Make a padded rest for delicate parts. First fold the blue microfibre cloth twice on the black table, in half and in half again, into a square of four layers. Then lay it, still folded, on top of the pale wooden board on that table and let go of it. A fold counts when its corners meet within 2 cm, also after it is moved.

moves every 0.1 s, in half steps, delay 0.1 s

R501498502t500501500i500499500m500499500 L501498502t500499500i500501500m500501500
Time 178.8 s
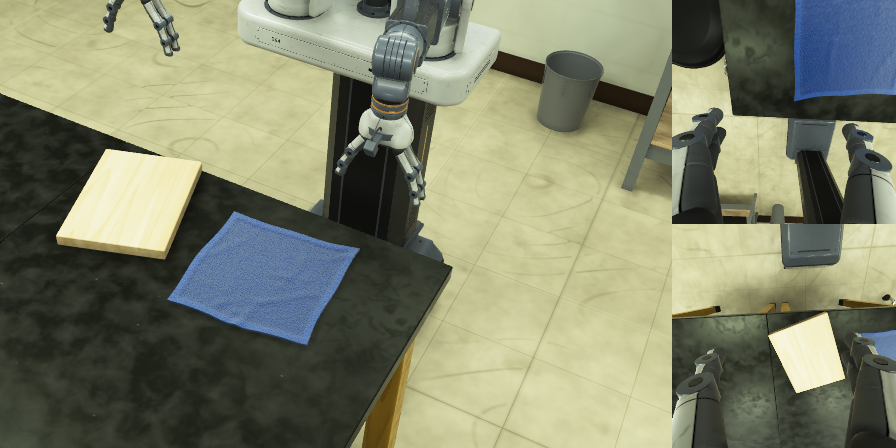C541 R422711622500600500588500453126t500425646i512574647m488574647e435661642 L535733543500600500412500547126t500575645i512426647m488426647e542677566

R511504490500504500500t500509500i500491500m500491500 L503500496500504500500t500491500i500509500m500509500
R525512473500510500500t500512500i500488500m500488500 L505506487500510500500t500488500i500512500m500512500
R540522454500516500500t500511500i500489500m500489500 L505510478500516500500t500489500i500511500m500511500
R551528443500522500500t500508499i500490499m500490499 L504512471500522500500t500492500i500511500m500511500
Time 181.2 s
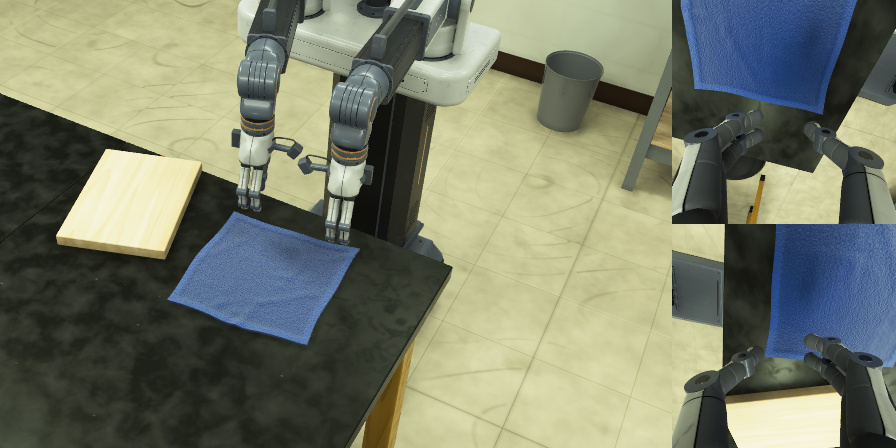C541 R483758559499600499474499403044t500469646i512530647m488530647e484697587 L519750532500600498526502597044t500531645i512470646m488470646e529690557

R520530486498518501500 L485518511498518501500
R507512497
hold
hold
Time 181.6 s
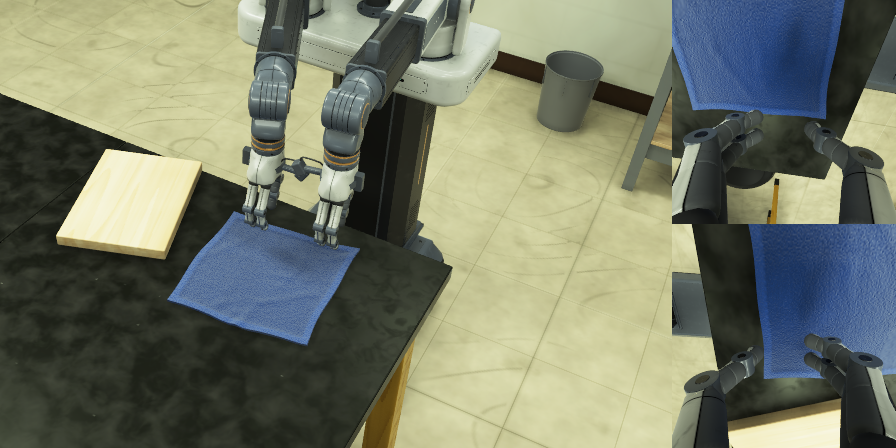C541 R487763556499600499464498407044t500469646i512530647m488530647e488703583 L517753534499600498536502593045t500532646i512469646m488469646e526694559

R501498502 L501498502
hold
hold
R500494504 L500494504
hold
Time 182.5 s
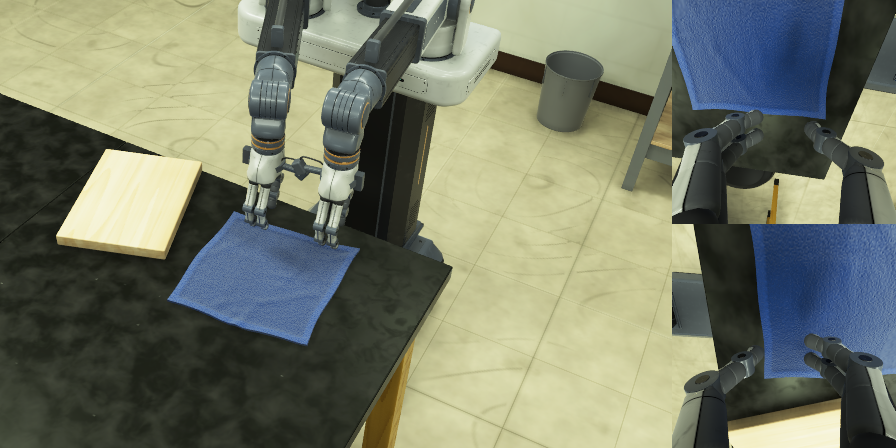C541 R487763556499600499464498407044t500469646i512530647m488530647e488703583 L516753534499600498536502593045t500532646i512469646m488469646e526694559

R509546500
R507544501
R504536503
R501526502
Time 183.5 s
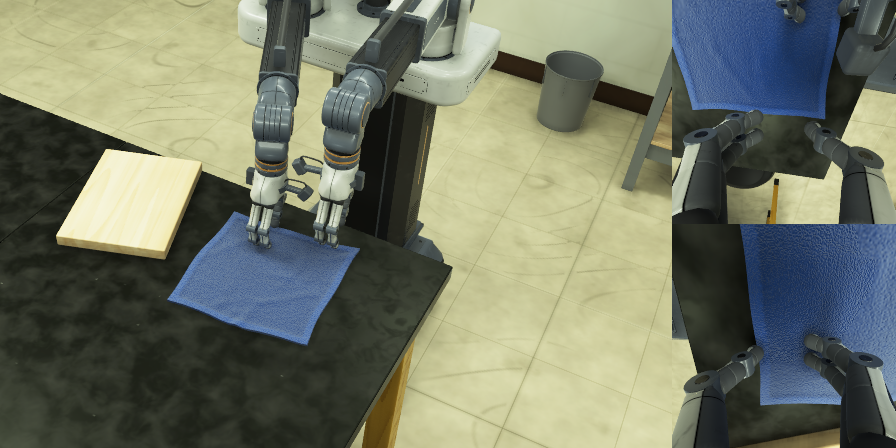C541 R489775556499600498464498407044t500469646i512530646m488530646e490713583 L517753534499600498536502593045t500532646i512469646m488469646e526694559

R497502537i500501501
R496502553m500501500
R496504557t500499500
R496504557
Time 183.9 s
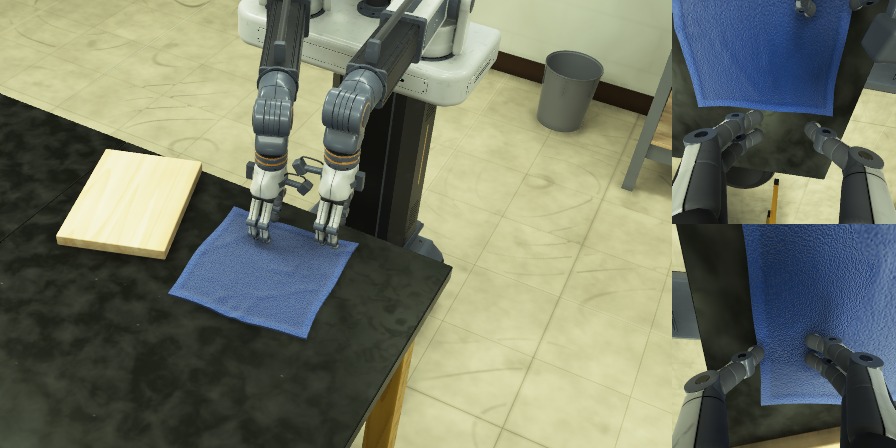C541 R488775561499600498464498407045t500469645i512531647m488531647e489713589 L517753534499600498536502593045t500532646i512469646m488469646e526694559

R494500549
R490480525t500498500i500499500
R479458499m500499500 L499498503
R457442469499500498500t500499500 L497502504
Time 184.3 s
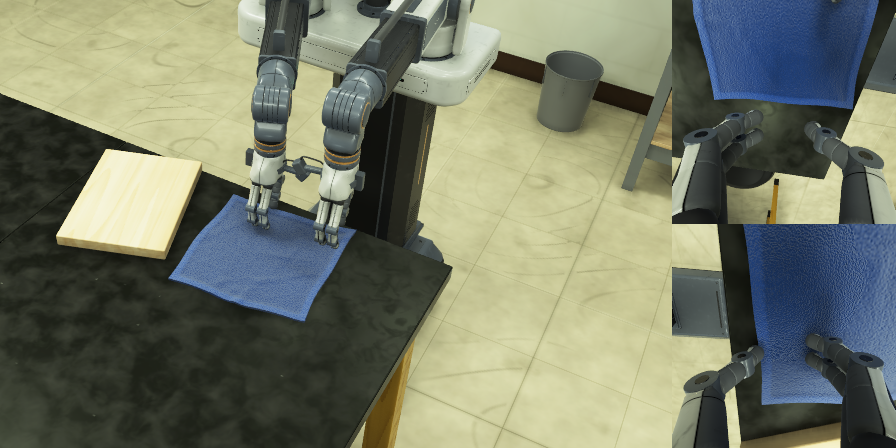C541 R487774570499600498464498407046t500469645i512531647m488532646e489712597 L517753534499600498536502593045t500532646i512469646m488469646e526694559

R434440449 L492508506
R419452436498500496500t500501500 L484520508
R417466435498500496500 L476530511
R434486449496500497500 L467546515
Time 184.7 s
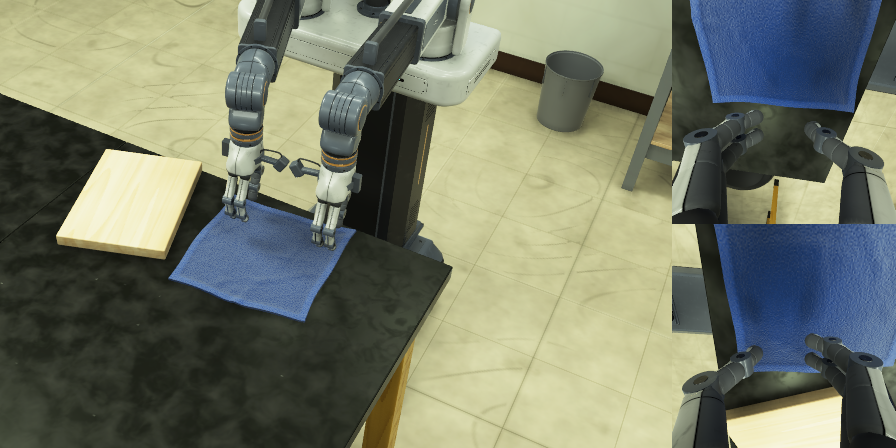C541 R475763561501600497464498407046t500468645i512531647m488531646e478703588 L515755535499600498536502593045t500532646i512469646m488469646e525696559

R457498469 L462552518
R481504487 L474534515
L490512507
hold
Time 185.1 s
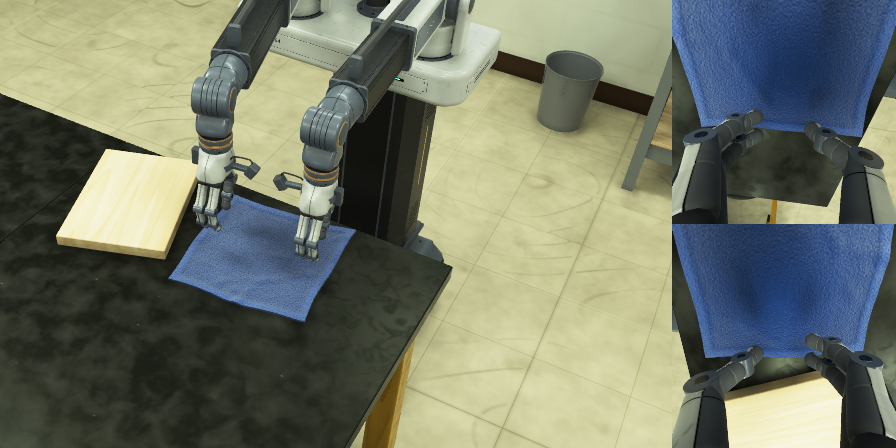C541 R465762552502600496464497407045t500468645i512531647m488531646e468702580 L508765537499600498536502593045t500532646i512469646m488469646e520703562

hold
R498516496494502492500 L497516499
R496538491489502485500 L494538496
R496550491491500486500 L492550497
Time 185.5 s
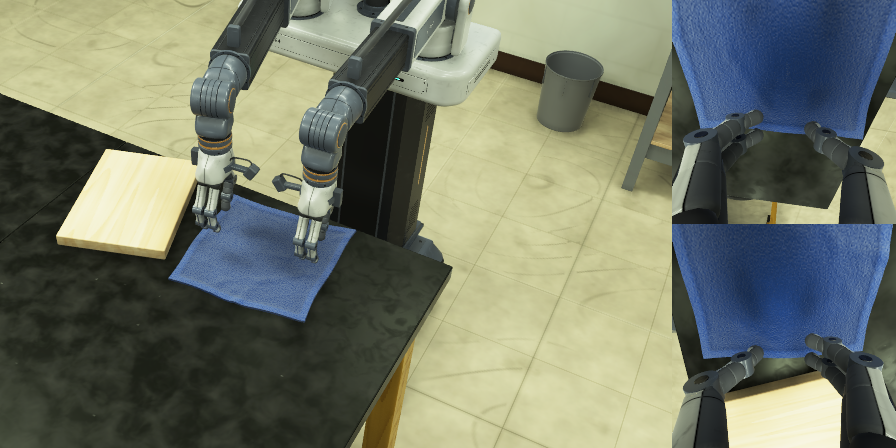C541 R465763552504600495464496407045t500468645i512531647m488531646e467703581 L508766537499600498536502593045t500532646i512469646m488469646e519705561

R499548494494500492500 L495548498
R499538498 L498538501
R499528503 L500526500
R501512502 L501518502
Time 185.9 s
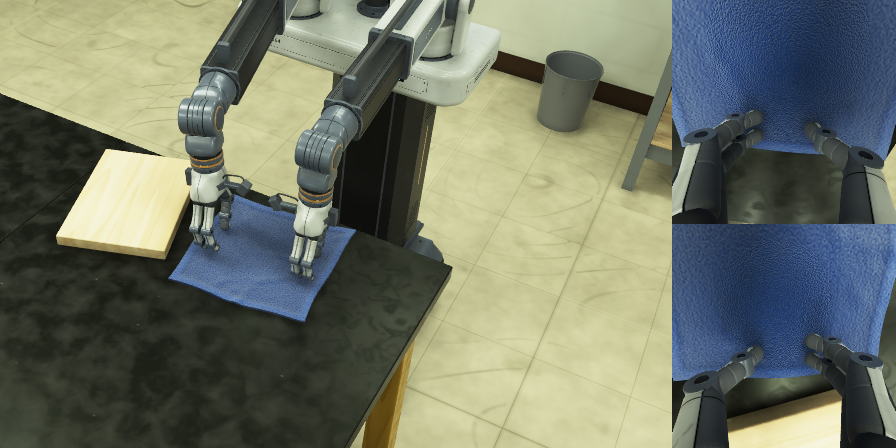C541 R465773550510599490463495407045t500468645i512531647m488531646e463712582 L507776536499600498536502593045t500531645i512469646m488469646e518713561

R500506500
Rt500499501 L500516500i500501501m500501501
hold
Rt500503501i500495500m500496500 Lt500497501i500504501m500504501
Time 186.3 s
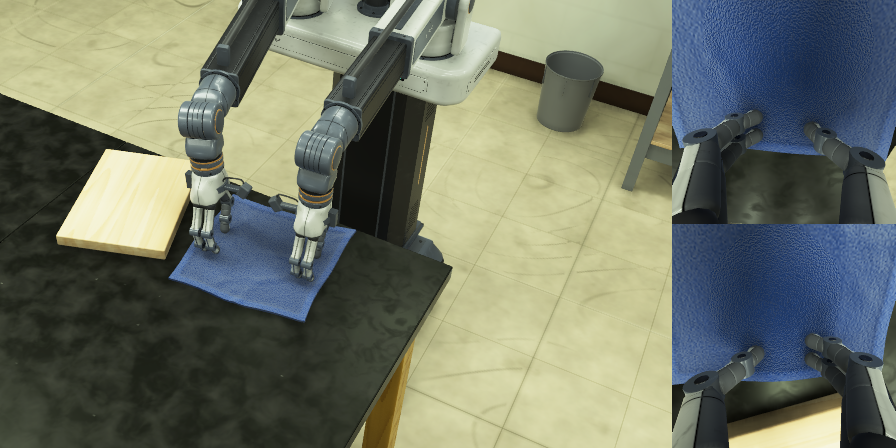C541 R465774550511599490463495407045t500469645i512531647m488531646e463713581 L507776536499600498536502593045t500531645i512469646m488469646e518713560

R500504500t500504500m500495500 L500510500t500496501i500505500m500505500
Rt500505500i500494499 L500504500i500505500m500505500
R499502498t500505500i500494500m500495500 L500504500t500495500i500505500m500505500
Ri500494500m500495500 L500504500t500495500i500505500m500505500
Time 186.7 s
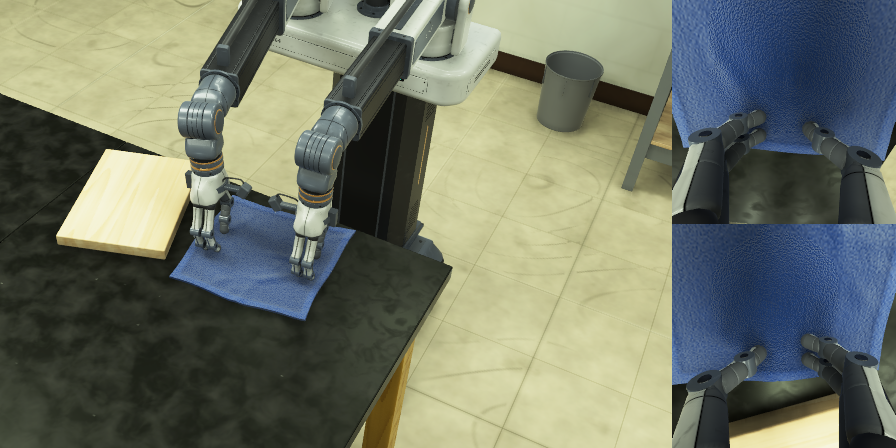C541 R465774550511599490463495407037t500472645i512526647m488527646e463713581 L507776536499600498536502593039t500529646i512473647m488473647e518713560

R500502500t500504500i500495500m500495500 Lt500495500i500505500m500505500
Rt500504500i500495500m500495500 Lt500495500i500505500m500505500
Rt500504500i500495500m500495500 Lt500495500i500505500m500505500
Rt500504500i500495500m500495500 Lt500495500i500505500m500505500
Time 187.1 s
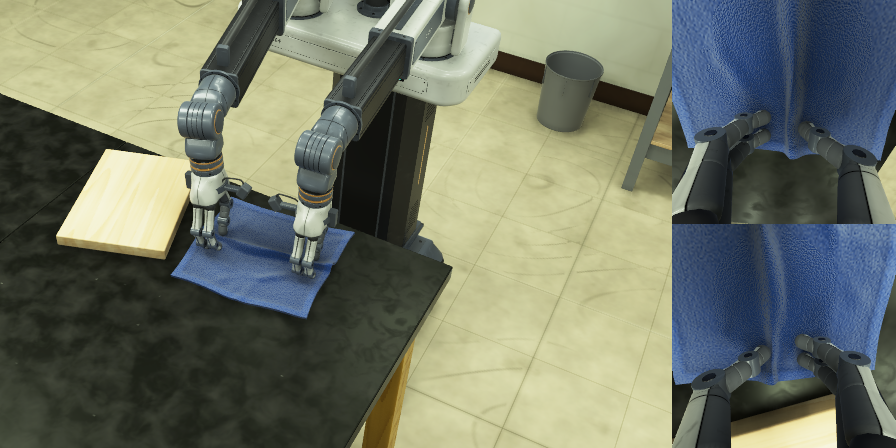C541 R465774550511599490463495407026t500477645i512519647m488522647e463713581 L507776536499600498536502593028t500524645i512478647m488478647e518713560

Rt500504500i500495500m500495500 Lt500495500i500505500m500505500
Rt500504501i500495500m500495500 Lt500496500i500505500m500505500
Rt500504501i500495500m500495500 Lt500496500i500505500m500505500
Rt500504500i500494500m500495500 Lt500496500i500505500m500505500
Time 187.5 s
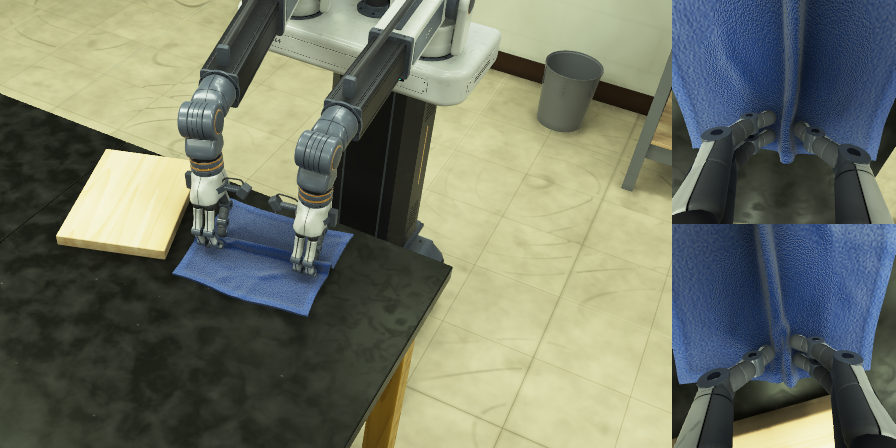C541 R465774550510599490463494407016t500482645i512514647m488516647e463713581 L507776536499600498536502593018t500519645i512484647m488484647e518713560

Rt500505500i500494500m500495500 Lt500496500i500505500m500505500
Rt500505500i500494500m500495500 Lt500496500i500505500m500505500
Rt500505500i500494499m500495500 Lt500496500i500505500m500505500
Rt500505500i500493499m500495500 Li500505500m500505500
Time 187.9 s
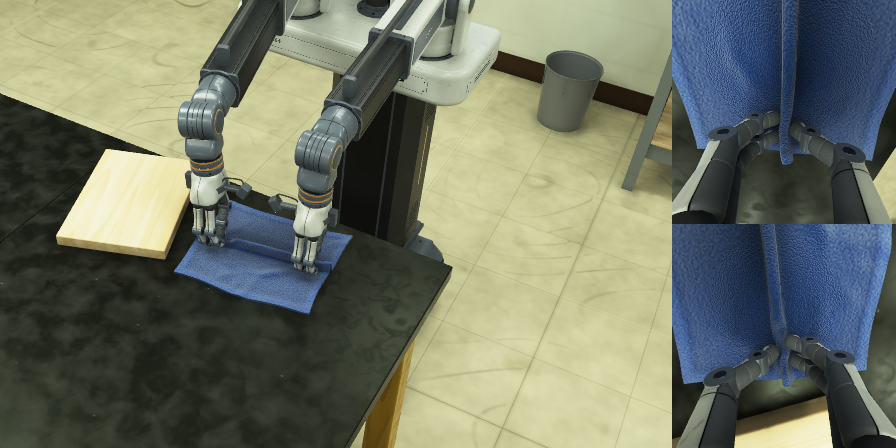C541 R465774550510599490463494407007t500486646i512509648m488511647e463713581 L507776536499600498536502593007t500514645i512489646m488490646e518713560

Rt500501500i500493499m500495500 Lt500496500i500505500m500505500
Ri500492499m500494500 Li500505500m500505500
Rm500494499 Lt500501500i500505500m500505500
R501488502m500493499 L501488502i500506500m500506500
R502466504t500507498i500492497m500495498 L502466504i500501499m500506499
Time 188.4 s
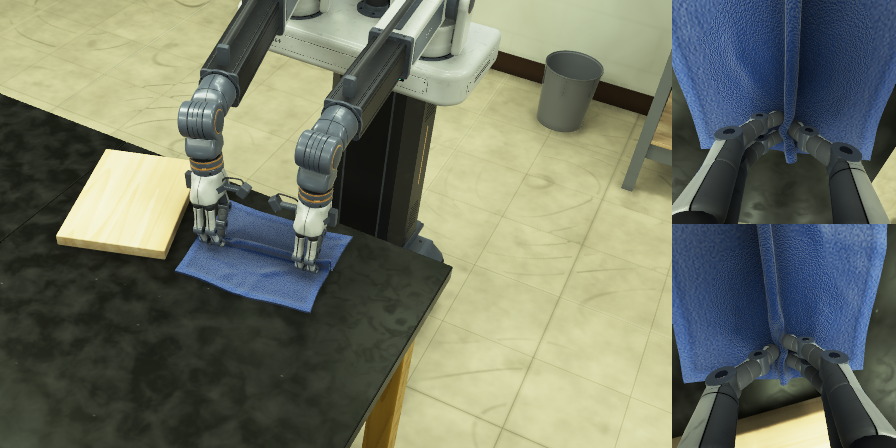C541 R465774550510599490463494407004t500486646i512506649m488508647e463713581 L507776536499600498536503593003t500513646i512493647m488493647e518713560

R501434502499500498500t500515494i500487494m500491496 L502436504t500490497i500507497m500506497
R501408502497500499500t500521490i500483491m500487493 L501408502t500483493i500511494m500510494
R500398500491500500500t500519491 L502396499493500499500t500481492i500513494m500512493
R501398497480500500500t500517492i500484492m500489494 L501396497484500499500t500483493i500512494m500512494
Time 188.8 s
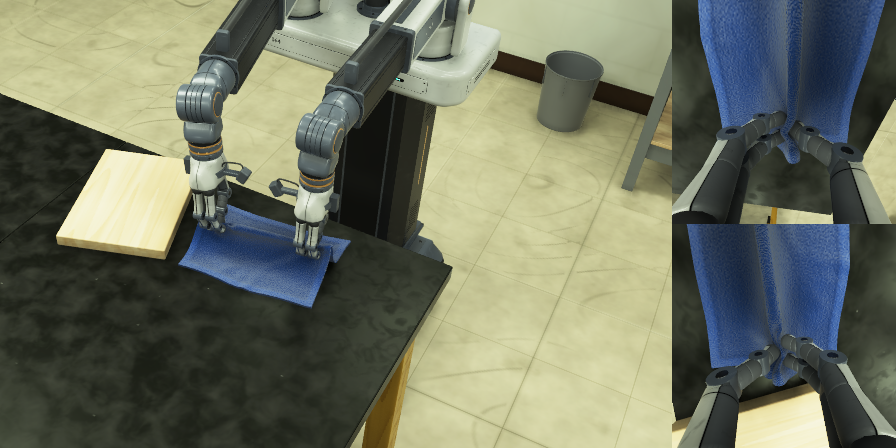C541 R465763550511599489463494407001t500487646i512504648m488505647e463704582 L507765536499600498536502593001t500513646i512495647m488496647e518703561

R500410491471498500500i500485493m500489495 L504410498479496497500t500485493m500511494
R499426483468492502500t500516493m500490495 L506426499478490499500i500511495m500511495
R499448470468486506500 L507446497476484500500t500486494m500511495
R500462462468484508500 L507462492477482502500
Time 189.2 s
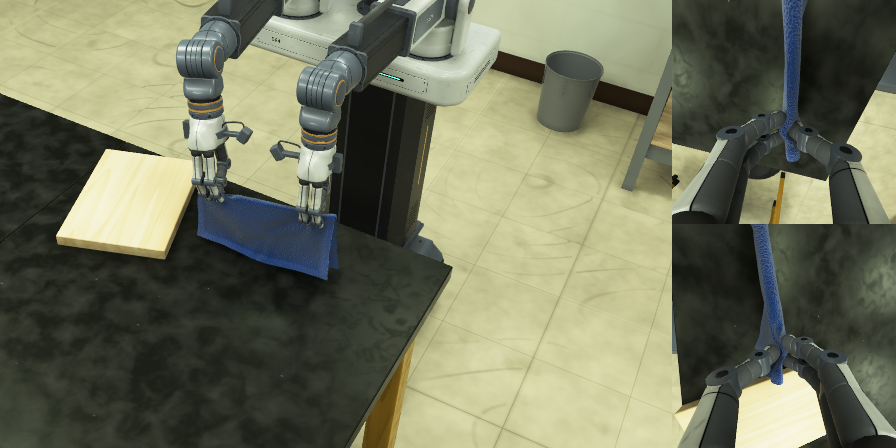C541 R465745547511596473465478409000t500487646i512505649m488505646e463690589 L508746535500599485533514593000t500512645i512495647m488496647e518689567

R501476455468482508500t500515493 L507476488478480504500m500511495
R501486451468482508500 L510484484478478504500
R503496446469482510500i500485493 L509494482478478506500
R504500443470482512500 L509500478478480506500
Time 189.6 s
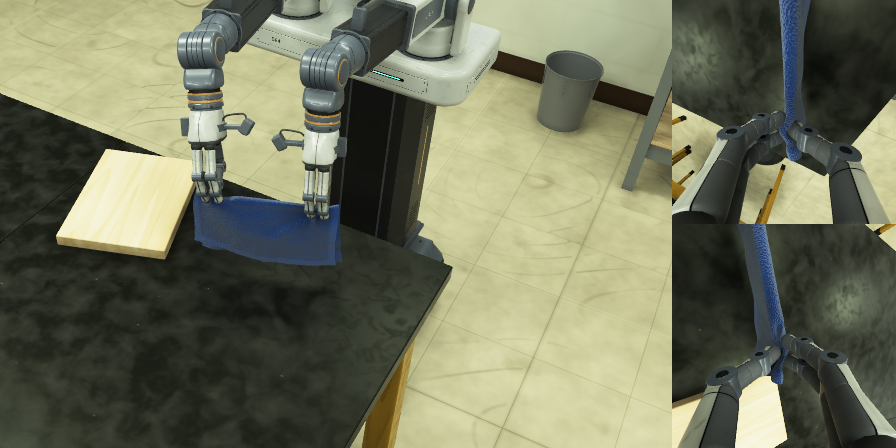C541 R465740537511588454478457413000t500488646i512505649m488505646e464689591 L509741532501595470519529594000t500512645i512495647m488495647e519686573

R506506438471482514500 L510506475478480506500t500487494
R506512433471484514500t500514494 L509510472479478508500m500511495
R507516430471486514500 L509514467479480508500
R507520430474486515500 L509518463482482508500
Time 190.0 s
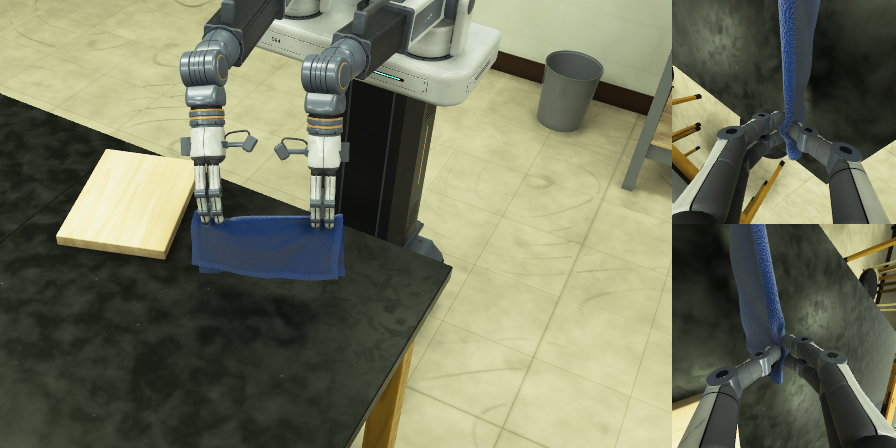C541 R466741524510578438492439421000t500488645i512505649m488505646e465696587 L511742526503590456504543590000t500512645i512495647m488495647e520690575

R505516449481490511500 L507514472487488506500
R502506477 L505506487
hold
R499496503
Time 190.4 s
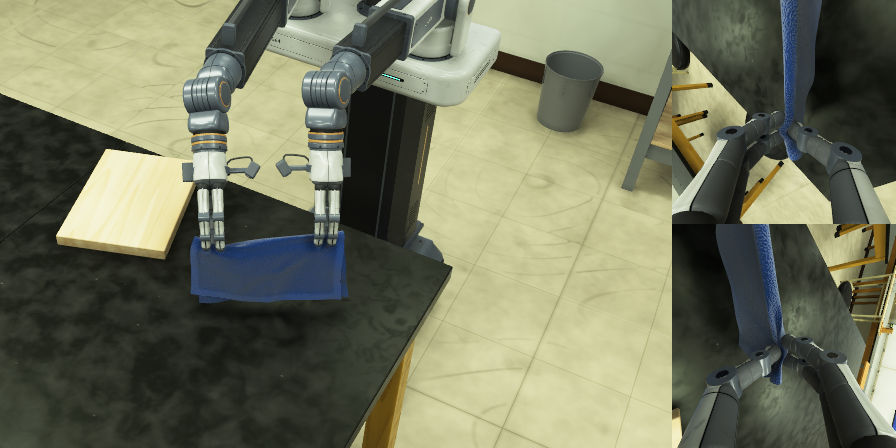C541 R467744513510570429502429430000t500488645i512505649m488505646e466702582 L512745520503586449494551586000t500512645i512495647m488495647e521695574

hold
R497502508 L502502508
R498516528504500498500 L500516529
R494528549510498498500 L499528549
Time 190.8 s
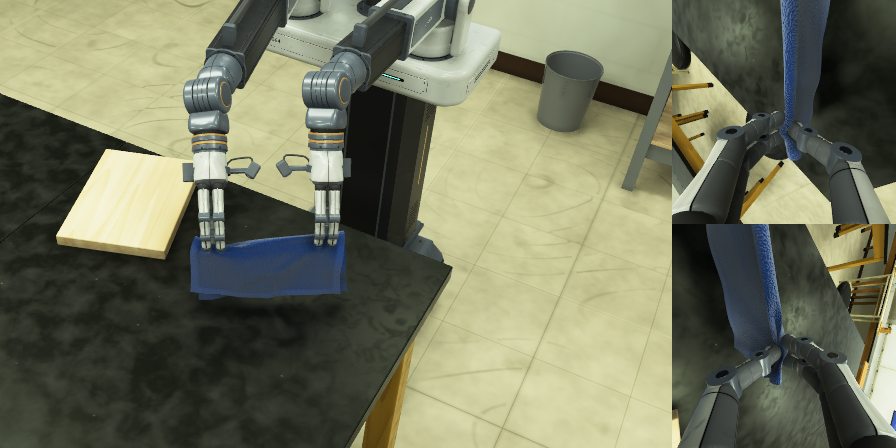C541 R467744513510570429502429430000t500488645i512505649m488505646e466703582 L512746520503586449494551586000t500512645i512495647m488495647e521695574

R493530565516496497500 L497530565
R492526572518494496500 L496526572
R494522576520494495500 L496522577
R494520576521494497500m500491496 L496520577500500500500
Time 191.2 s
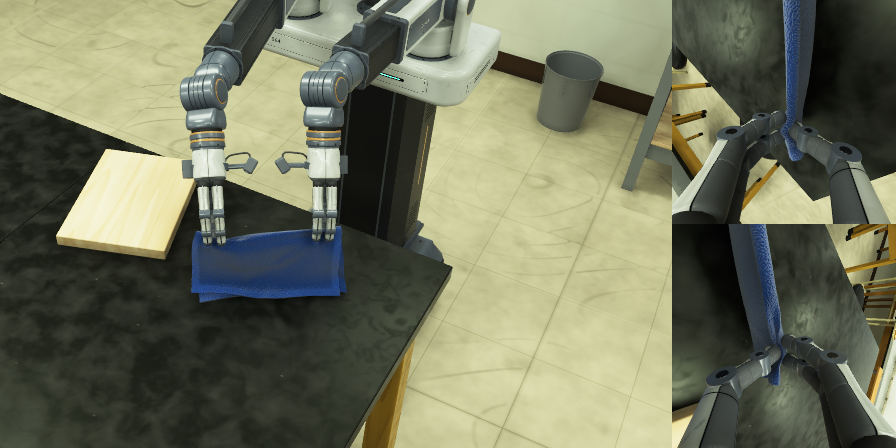C541 R467750524513575436503435424000t500488645i512505649m488505646e464705589 L511752531503586449494552586000t500512645i512495647m488495647e521700585

R493522574519494498500 L495524575
R493528574514496498500 L496530572
R494536571510498498500 L495534569
R496540571i500486493 L497538565
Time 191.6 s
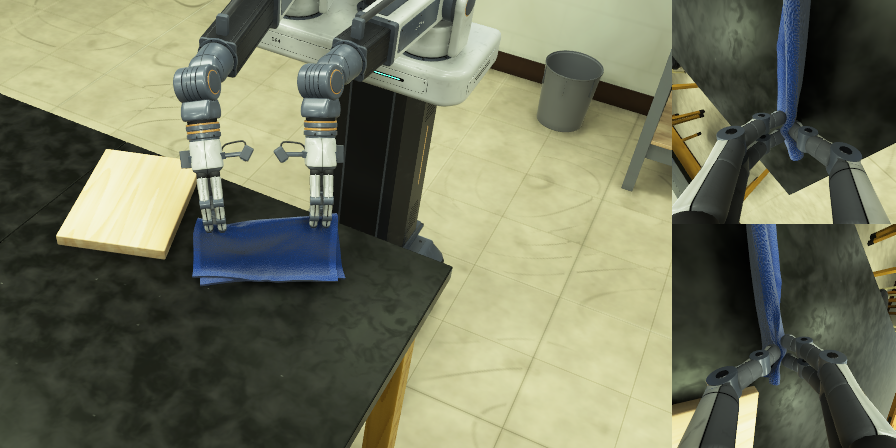C541 R465755538517582445505444417000t500488646i512505649m488505646e461706597 L510757546503586448494552585000t500512645i512495647m488495647e521705599

R496542566 L497542563
R497544563 L498544561
R496542557500500500500 L497544554
R498538547 L498538547500500500500
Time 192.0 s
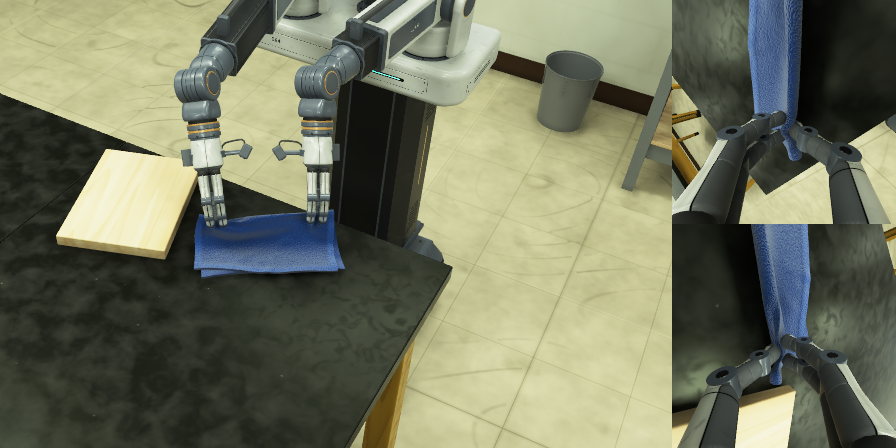C541 R464764551517583447505445416000t500488646i512504649m488504646e461713609 L509766559504586448494552585000t500512645i512495647m488495647e522712611

R500522529 L498520529
L501506511
R499498503
hold
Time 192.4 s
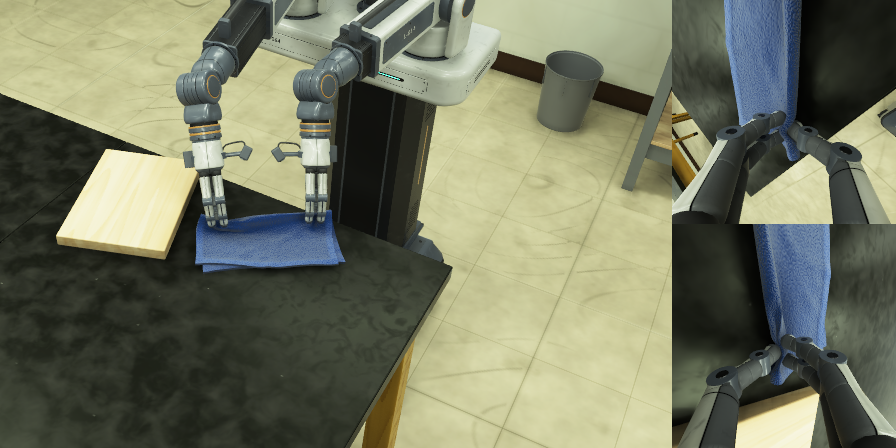C541 R464770558518583447505445417000t500488646i512504649m488504646e461718615 L509771565504585448494552585000t500512645i512495647m488495647e522716617

hold
hold
R500496504t500510495i500491494m500495497 L503496505t500491496i500506496m500506496
R501494506t500497499i500507498m500509500 L502494508t500504499i500492499m500491499
R499492512t500483500i500521499m500524501 L500492513t500518501i500477500m500477500
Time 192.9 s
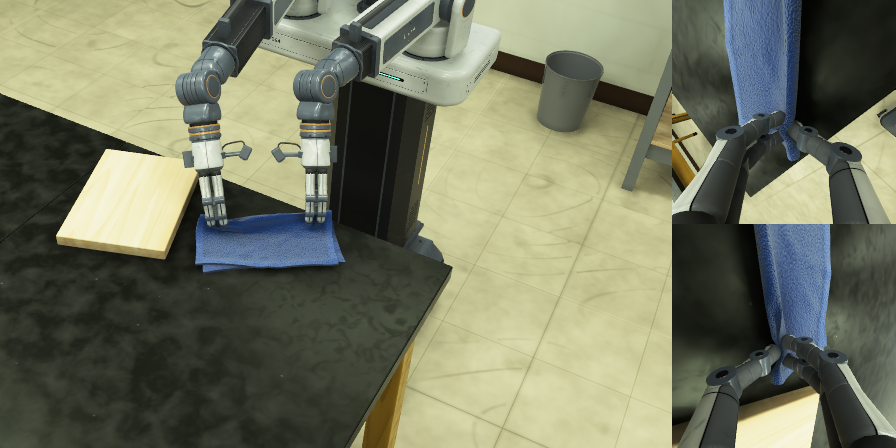C541 R464770558518583447505445416000t500488645i512505648m488505646e461717615 L509771565504586448494552585000t500512645i512494647m488494647e522716617

R499488516t500479500i500523499m500525500 L499488516t500522501i500475500m500475500
R500474524500498500500t500482500i500523499m500521500 L499474521t500519500i500479500m500479500
R500460529500494504500t500491500i500513500m500511500 L498460519502494504500t500509500i500490500
R500454533501480515500i500507500 L500454496509478514500m500495500
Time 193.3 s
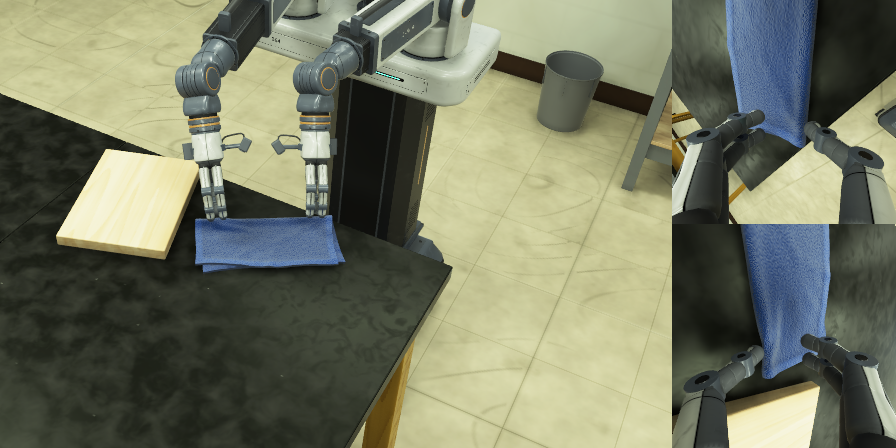C541 R464766561518583447506445416045t500467645i512529647m488530647e460715618 L509768568504586448494552585046t500533645i512469647m488470647e522714619

R503458534500462524500 L499458465513460523500
R509468529500452529500 L494468445517450527500
R514476524501450530500 L486476442519446526500
R524480518501450530500 L480480443518446525500
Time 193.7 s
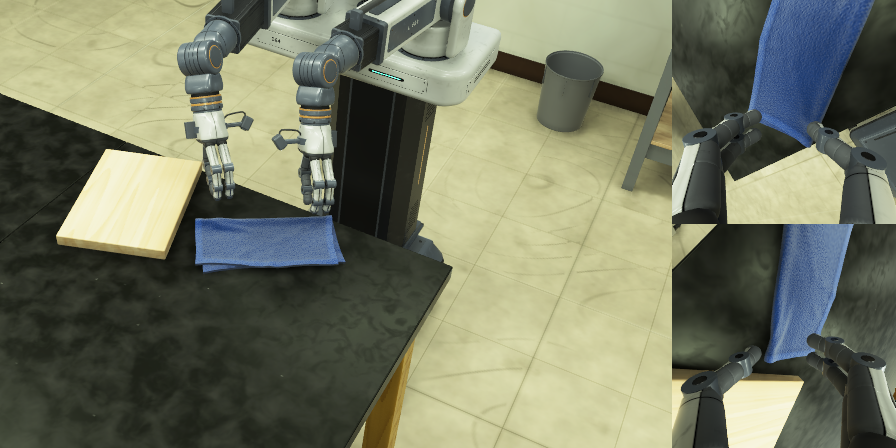C541 R464759568517586451536449422050t500466646i512533647m488533647e461708622 L508761561503591458463540584050t500534646i512467647m488467647e521706610

R528482513501450530500 L475482446516446521500
R534486506500448529500 L470484450517446518500
R536486501501448526500 L465486454517444518500
R539488495501448526500 L464490457517444517500
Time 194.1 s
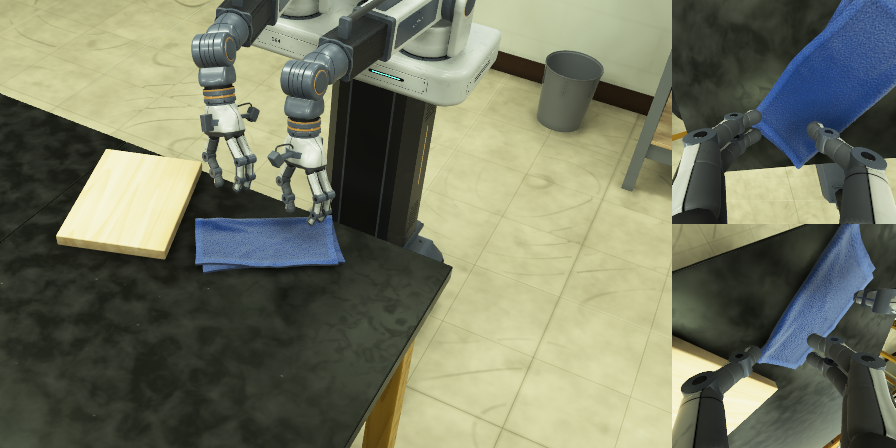C541 R470756570515589457571460442050t500466646i512533647m488533647e467704621 L502758551503596472428522566050t500534646i512467647m488467647e514701591

R540492490501448526500 L462492462518442514500
R541494483502448523500 L463494469519442513500
R540496477502446523500 L463496473519442511500
R541500470502446523500 L464500479517442508500
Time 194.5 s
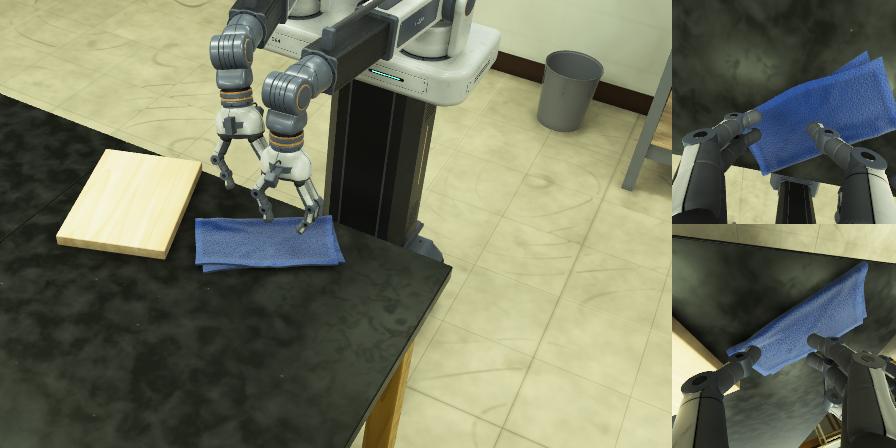C541 R478755567514592464593475472050t500466646i512533647m488533647e473701616 L494757543503599486406507533050t500534646i512467647m488467647e507698575

R538506464501448522500 L464506484518444505500
R537516461501458517500 L467516491515454504500
R530524464501468513500 L473524499510466502500
R518518478501482506500 L484518503505482502500
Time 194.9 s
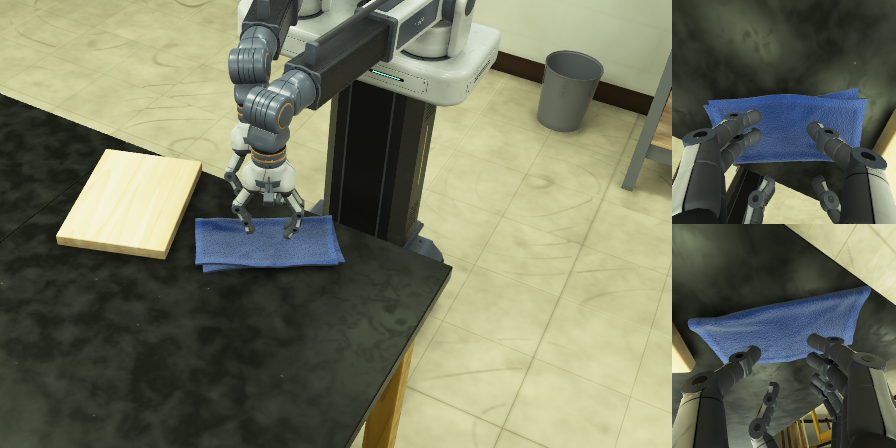C541 R486758560512594469599489505050t500466646i512533647m488533647e480701606 L487760540502600499400502498050t500534646i512467647m488467647e500698563

R507504492
L499498503
hold
hold
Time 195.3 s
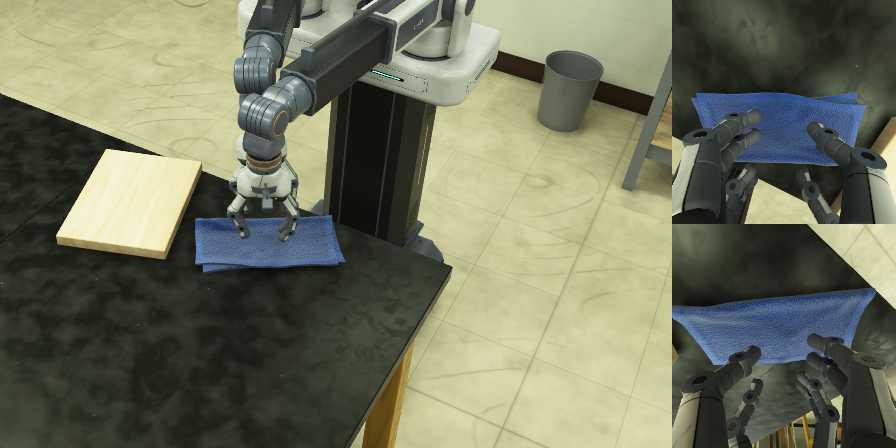C541 R487760558512595470599491510050t500466646i512533647m488533647e483703602 L485762541502600500400502493050t500534646i512467647m488467647e498701562

hold
hold
R499496503
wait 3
R477498498499500498500 L524496504
R453500489496502495500 L548498504499500498500
R439502473492502493500 L564502499500500496500
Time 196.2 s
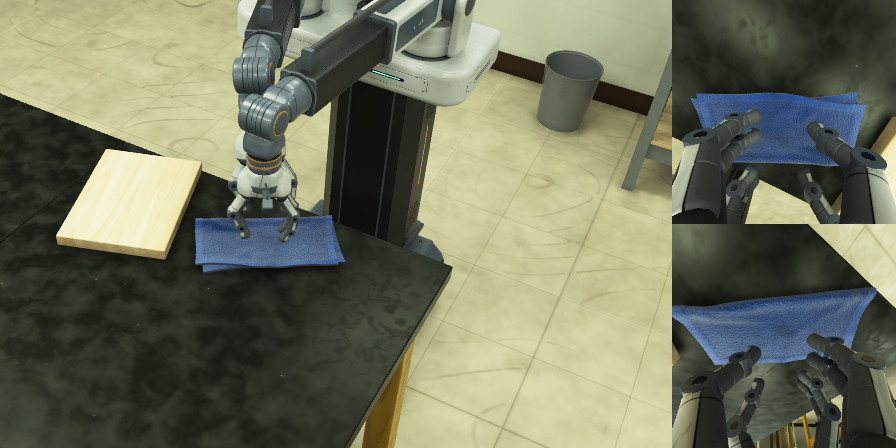C541 R486760557512595470599490510050t500466646i512533647m488533647e481703601 L487762541502600500400502494050t500534646i512467647m488467647e499701562

R440506462489502490500 L562506495501500493500
R445510449488502488500 L554510492501500488500
R455514442488504488500 L547512491501498484500
R468518436489504490500 L536516492500500482500
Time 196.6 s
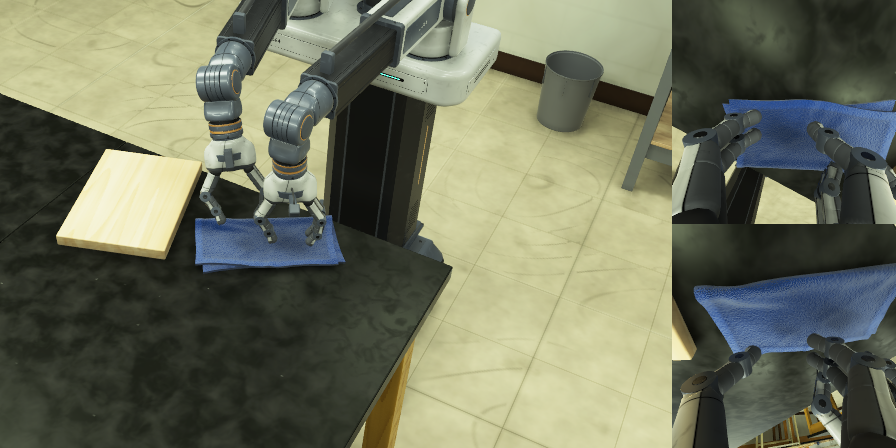C541 R474761549518591463598484509050t500466646i512533647m488533647e468706597 L499763540506600501400506494050t500534646i512467647m488467647e508702561

R480520434489502492500 L528518494501500484500
R494520441490502493500 L518520496500500487500
R502518453493502494500 L510516498
R504508476 L503508501498500496500
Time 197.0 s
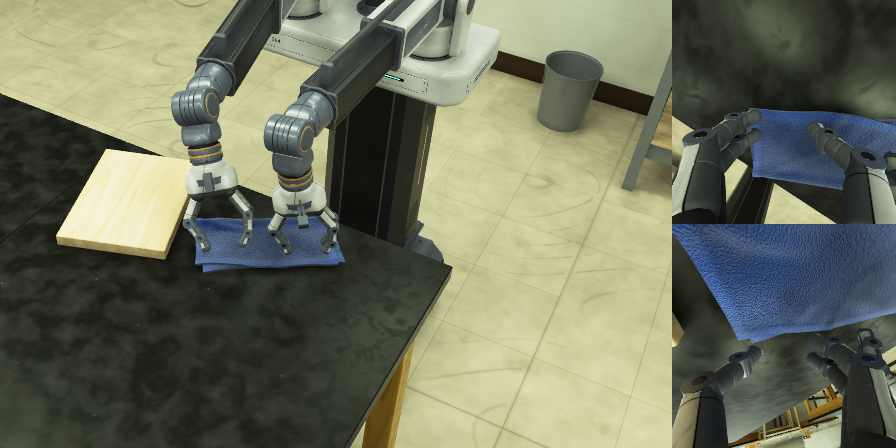C541 R469766536523587457597478509050t500466646i512533647m488533647e461712587 L505767538517598502402517493050t500534646i512467647m488467647e507706559

R503500492 L501500502499500498500
hold
hold
R499514503 L501512502
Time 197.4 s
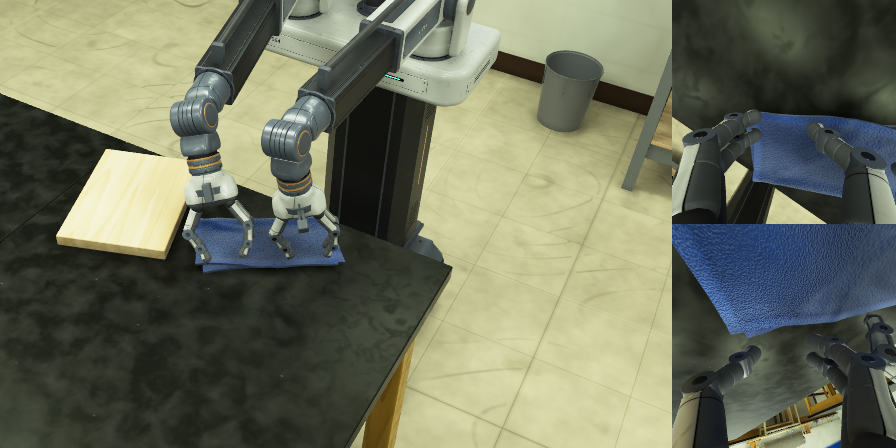C541 R470767532524586456597477509050t500466646i512533647m488533647e461714584 L506769538519598501402519493050t500534646i512467647m488467647e506708559

R501528502 L500528500
R500532500 L500530500
R500522500 L500522500
R499512503
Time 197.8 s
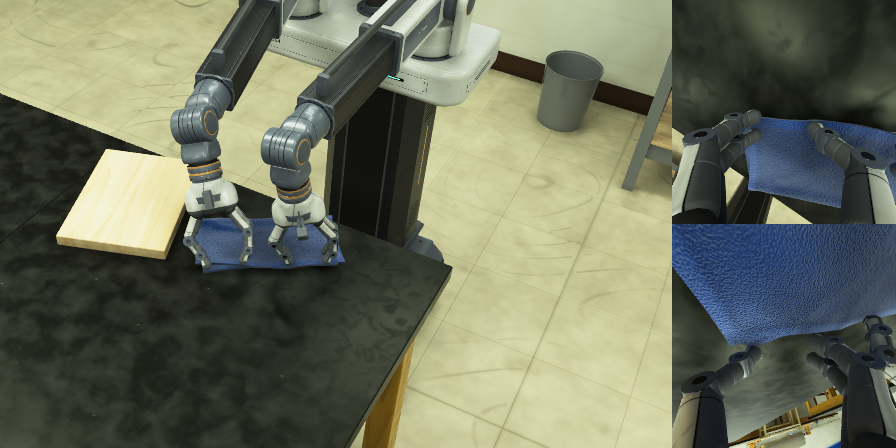C541 R470772532524586456597477509050t500466646i512533647m488533647e461718584 L506773537519598501402519493050t500534646i512467647m488467647e506712559

L501504502
R501502502 L501504502
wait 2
L505502502
L508502503
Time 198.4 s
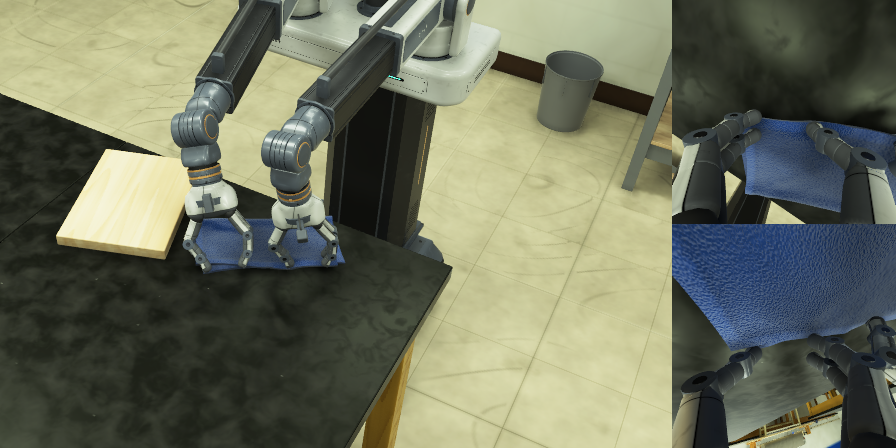C541 R470773532524586455597478509049t500467645i512533647m488533647e461719584 L505774537518598501402518493049t500533645i512467647m488467647e506713559

Rt500498501 L511502504
L512502503
L514502502
L514502502
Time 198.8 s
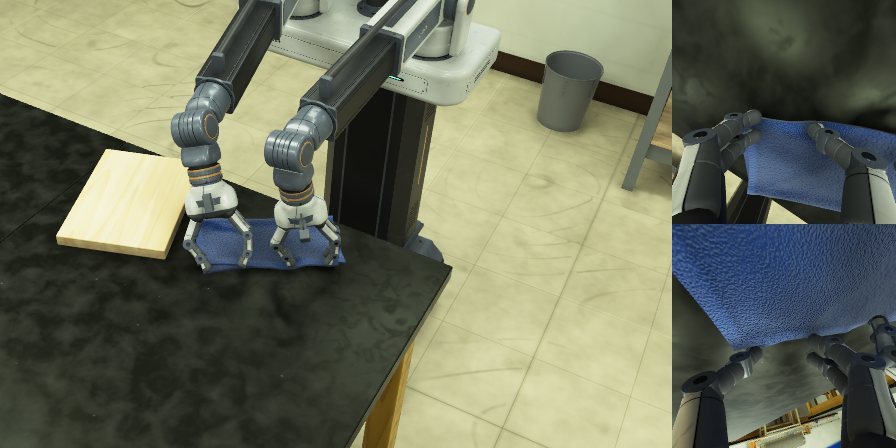C541 R470773532524586455597478509049t500467645i512533647m488533647e461719584 L507774538518598501402518493050t500535645i512467647m488467647e508712559

hold
Rt500497500
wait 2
L508502503t500499500
R501500502 L510500502
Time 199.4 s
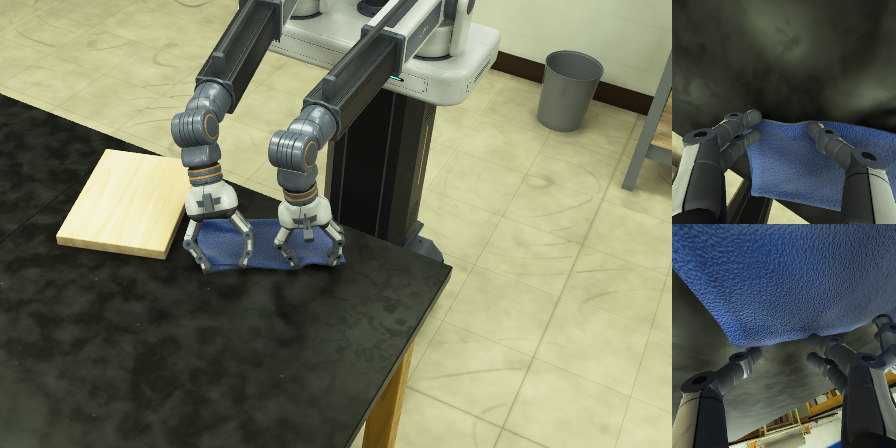C541 R470773532524586455597478509050t500466645i512533647m488533647e461719584 L508774538518598501402518493051t500535645i512467647m488467647e509713559

R502494499t500497501 L510494502
R501482497 L505484502
R500462504503498501500 L504466503501498502500t500499500
R499446521504496505500t500499500 L499450503502498508500
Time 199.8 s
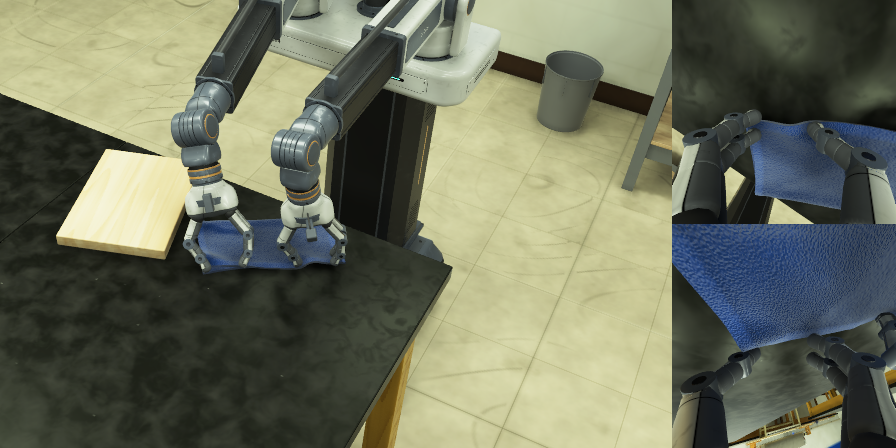C541 R470772531524586455597478509052t500464646i512533647m488533647e461718584 L510773538519598501402519493050t500534645i512467647m488467647e510712559

R502442547508496507500t500502500 L494446507501496513500
R509452571512494512500 L483454510501494515500
R522466585515494513500 L469466514501494517500
R535478588515492513500 L458480515502494514500
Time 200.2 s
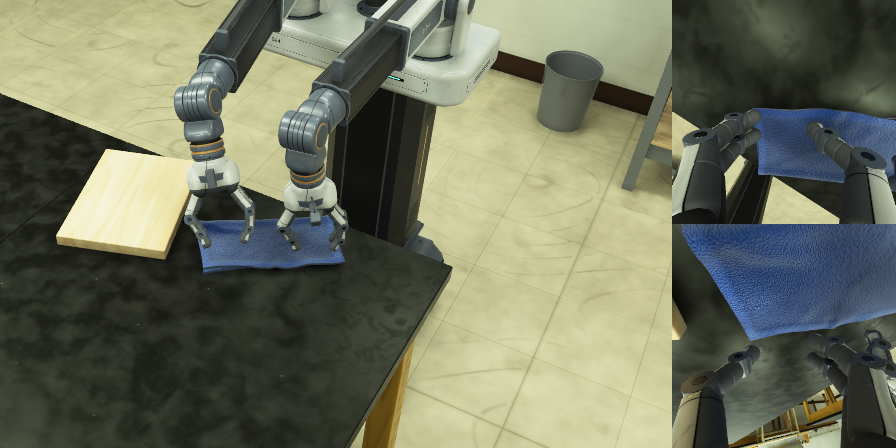C541 R470762540521590461598482511051t500465646i512533647m488533647e463708589 L508764539511599502401511491050t500534645i512467647m488467647e513703560

R551488580514494511500 L443488516501496511500
R563494568512494512500 L433492514501498506500
R567496548511494508500 L431496508
R560496529507496506500 L440498504501500502500
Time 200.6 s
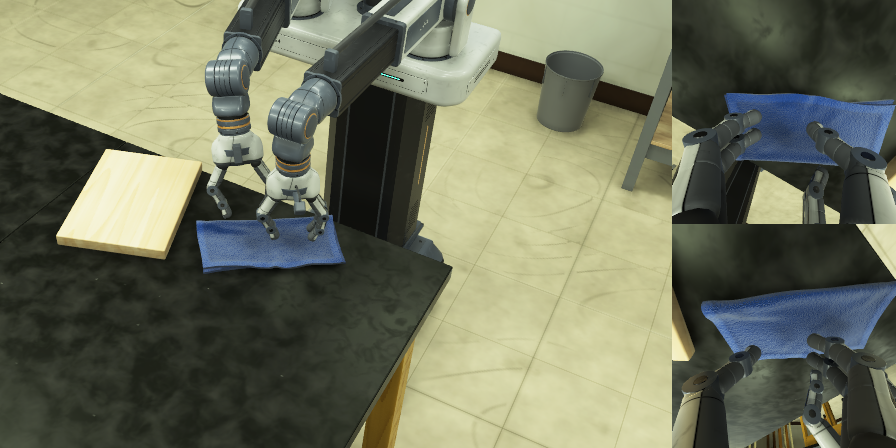C541 R479760556514594470599490514051t500465646i512533647m488533647e475703600 L497761541503600504401504488050t500534645i512467647m488467647e507701561

R537498513 L463498502
R516498506
L499496503
hold
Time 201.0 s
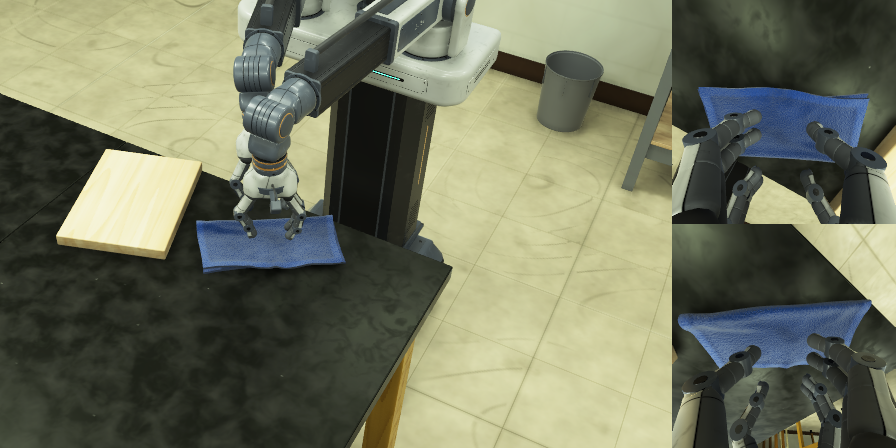C541 R488760560512596473599492515051t500466646i512533647m488533647e482703602 L488761542503600504401503488050t500534645i512467647m488467647e500701561

hold
hold
R500520500500498500500 L503520501496498502500
R500542500500496500500 L503544501494496501500
R500556500 L503556501494496501500
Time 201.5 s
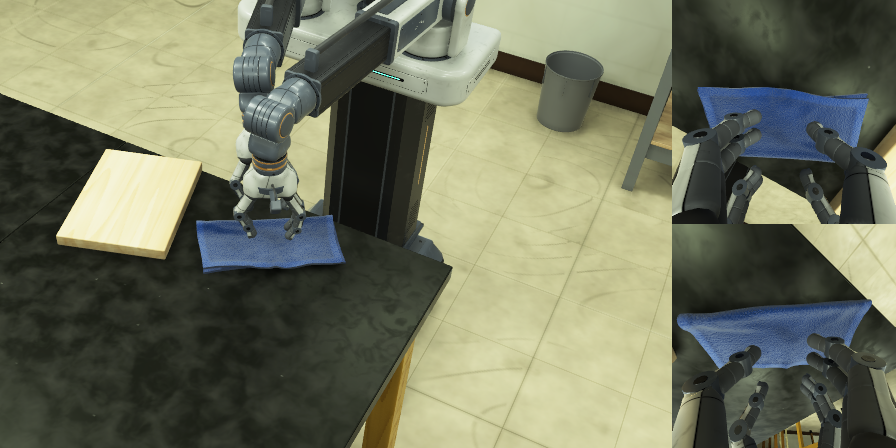C541 R487761560512596474598491515051t500466646i512533647m488533647e482704601 L488763542502600503401503487050t500534645i512467647m488467647e500702561

R499554503500498500500 L501552502
R499542503 L501542502
R501528502 L502530504
R501514502 L501514502
